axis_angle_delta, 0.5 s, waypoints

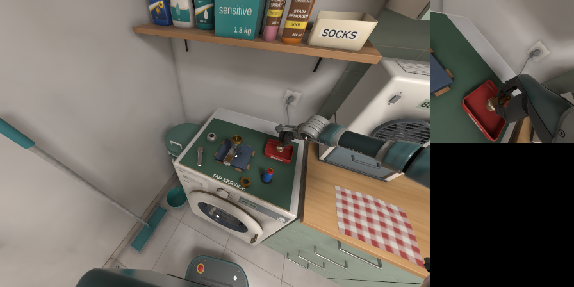R 655 -216 80, 2 0 -100, 100 8 2, 16, tips 15 32 124, 24 63 125, 6 63 125, -10 42 56, -22 41 51. Base. Head 12 48. Camera 132 11 602, 65 14 -75, 20 -98 0

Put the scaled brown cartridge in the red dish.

position: 0.0 0.1 -1.9; rotation: -0.28 -0.96 0.02 0.1; gripper: 0.2; thumb: 0.4 2.9 -1.2; index: -0.3 -1.6 -0.6; middle: -0.1 -1.5 -0.7; ring: 0.0 0.0 0.1; little: 0.1 -0.1 0.1
base: 0.0 0.0 0.0
